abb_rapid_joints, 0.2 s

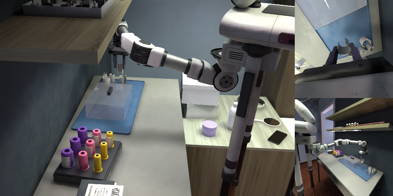R joints -29 104 91 76 76 91 30, 834 -103 940, 2 -1 -100, 97 22 2, 38. Torso joints 572. Base. Camera -20 1201 1555, 41 -79 -46, -88 -47 3
MoveAbsJ [-29.2,104.4,91.1,76.5,76.3,91.3,29.6], vmax, fine, tool0;
g_MoveTo 38.0;
Set_torso [571.6];
Set_base [0.0,0.0,0.0];

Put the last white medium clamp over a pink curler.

MoveAbsJ [-38.6,106.0,89.4,83.8,74.4,92.1,25.8], vmax, fine, tool0;
g_MoveTo 29.0;
Set_base [-0.1,0.2,0.0];
